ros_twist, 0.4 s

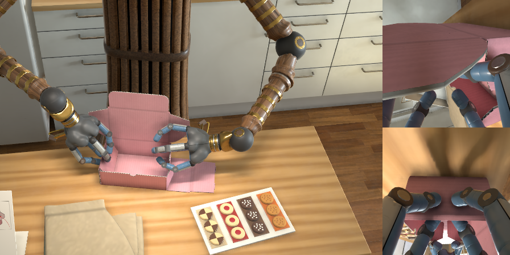R 582 -78 924, 0 50 -87, -71 61 35, 30, tips 0 -25 179, 25 0 179, 0 25 179, -25 -1 179. L 577 118 967, -1 -96 -30, -67 22 -71, 49, tips 0 31 175, 38 0 177, 0 -38 177, -31 -4 175. Base. Camera 1837 226 2365, -70 0 -71, -5 100 5

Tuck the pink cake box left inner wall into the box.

right_twist: {linear: {x: 0.000, y: 0.000, z: 0.000}, angular: {x: 0.00, y: 0.00, z: 0.00}}
right_gripper: {position: 0.015}
right_thumb: {thumb_x: 0.000, thumb_y: 0.000, thumb_z: 0.000}
right_index: {index_x: 0.000, index_y: 0.000, index_z: 0.000}
right_middle: {middle_x: 0.000, middle_y: 0.000, middle_z: 0.000}
right_ring: {ring_x: 0.000, ring_y: 0.003, ring_z: 0.002}
left_twist: {linear: {x: 0.000, y: 0.000, z: 0.000}, angular: {x: 0.00, y: 0.00, z: 0.00}}
left_gripper: {position: 0.063}
left_thumb: {thumb_x: 0.000, thumb_y: 0.003, thumb_z: 0.001}
left_index: {index_x: 0.003, index_y: 0.000, index_z: 0.001}
left_middle: {middle_x: 0.000, middle_y: -0.003, middle_z: 0.000}
left_ring: {ring_x: -0.004, ring_y: 0.000, ring_z: 0.001}
cmd_vel: {linear: {x: 0.000, y: 0.000}, angular: {z: 0.000}}
